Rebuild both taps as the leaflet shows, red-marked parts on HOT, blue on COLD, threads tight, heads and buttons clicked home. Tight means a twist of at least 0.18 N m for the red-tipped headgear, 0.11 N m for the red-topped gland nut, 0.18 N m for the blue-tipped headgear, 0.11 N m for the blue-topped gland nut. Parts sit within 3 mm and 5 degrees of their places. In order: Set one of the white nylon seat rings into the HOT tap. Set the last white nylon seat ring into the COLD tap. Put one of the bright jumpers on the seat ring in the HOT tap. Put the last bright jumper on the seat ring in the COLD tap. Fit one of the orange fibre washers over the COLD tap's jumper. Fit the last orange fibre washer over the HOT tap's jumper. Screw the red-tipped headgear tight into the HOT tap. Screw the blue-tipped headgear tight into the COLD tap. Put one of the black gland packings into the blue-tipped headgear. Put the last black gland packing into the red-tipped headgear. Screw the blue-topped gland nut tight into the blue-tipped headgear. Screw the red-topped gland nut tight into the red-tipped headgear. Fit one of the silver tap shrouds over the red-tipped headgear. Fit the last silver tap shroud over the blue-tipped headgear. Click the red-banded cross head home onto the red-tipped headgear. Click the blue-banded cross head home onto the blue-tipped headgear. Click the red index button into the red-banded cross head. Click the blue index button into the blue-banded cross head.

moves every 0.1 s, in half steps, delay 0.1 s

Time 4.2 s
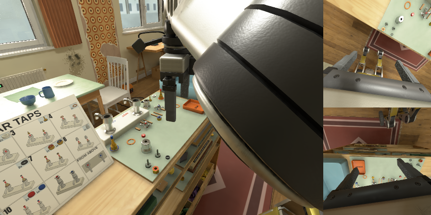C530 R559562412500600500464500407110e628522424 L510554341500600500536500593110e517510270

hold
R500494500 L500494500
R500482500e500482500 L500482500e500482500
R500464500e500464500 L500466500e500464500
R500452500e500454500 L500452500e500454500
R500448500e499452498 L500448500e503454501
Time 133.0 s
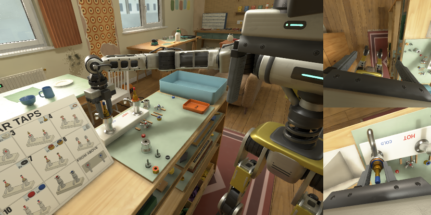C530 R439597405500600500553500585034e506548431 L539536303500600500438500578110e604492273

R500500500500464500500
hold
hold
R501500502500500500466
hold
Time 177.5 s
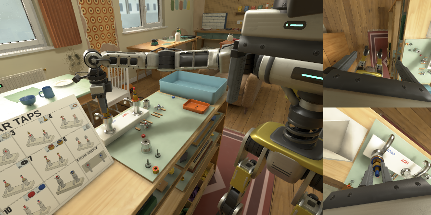C530 R439592405500600500494500600021e505548430 L539536302500600500438500578110e604492273

R500500500500610500500
R500500500500608500500
R500500500500608500500
R500500500500610500500
R500500500500610500500
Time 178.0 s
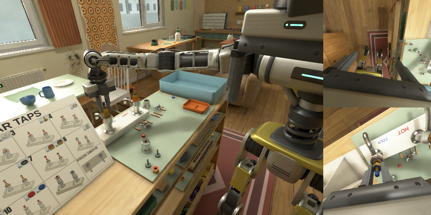C530 R439592405500600500587500549021e505549430 L539536303500600500438500578110e604492273

R500500500500608500500
R500500500500608500500
R500500500500610500500
R500500500500610500500
R500500500500602500500e501496502
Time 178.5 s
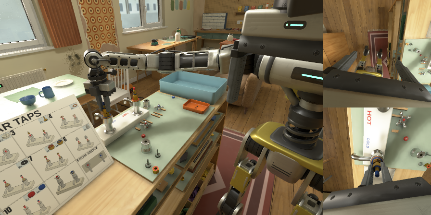C530 R439592405500600500592500462021e505550430 L539536303500600500438500578110e604492273

R500500500500564500500
R500500500500524500500
hold
hold
R500500500500500500511
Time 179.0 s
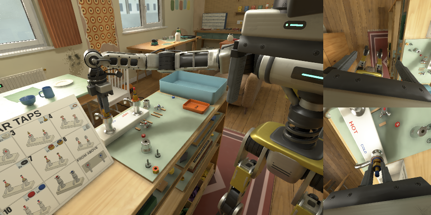C530 R439592405500600500571500430021e505550430 L539536303500600500438500578110e604492273

hold
hold
hold
R500500500500492500500
R500500500500456500500
R500500500500420500500
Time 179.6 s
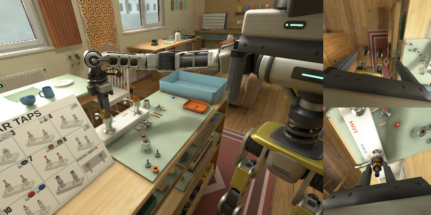C530 R439592405500600500573500431032e505550430 L539536303500600500438500578110e604492273

R500500500500402500500
R500500500500398500500
R500500500500396500500
R500498500500396500500
R500500500500398500500
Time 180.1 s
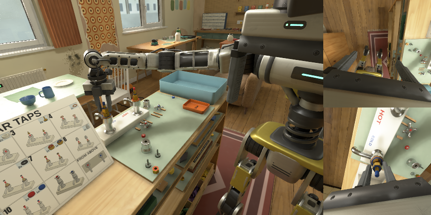C530 R439592405500600500598500519032e505549430 L539536303500600500438500578110e604492273

R500500500500398500500
R500500500500396500500
R500500500500396500500
R500500500500398500500
R500500500500398500500
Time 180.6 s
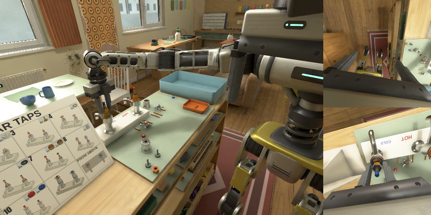C530 R439592405500600500550500587032e505548430 L539536303500600500438500578110e604492273

R500500500500396500500
R500500500500396500500
R500500500500398500500
R500500500498398501500
R500500500498396501500
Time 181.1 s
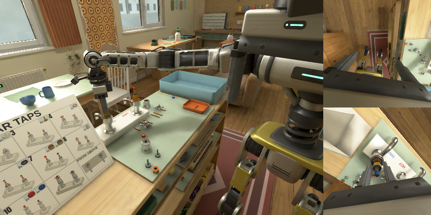C530 R439592405500600500450500587032e505548431 L539536303500600500438500578110e604492273

R500500500500396500500
R500500500500398500500
R500500500500398500500
R500500500500398500500
R500500500500404500500
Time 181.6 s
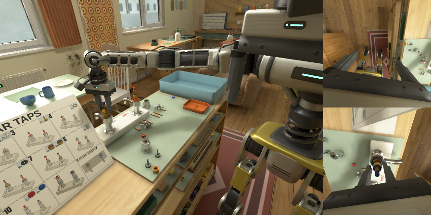C530 R439592405500600500400500510032e505547431 L539536303500600500438500578110e604492273

R500500500500438500500
hold
hold
R500500500500500500468
hold
